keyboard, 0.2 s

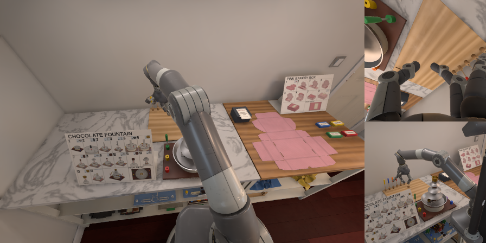R -102 581 672, 14 99 5, -58 4 81, 26, tips 0 -25 176, 30 122 159, 0 23 178, -30 122 160. Base. Camera 782, 0 71 70, 100 0 0

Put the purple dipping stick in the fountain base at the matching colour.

> d7 w20 i1 q12 j2
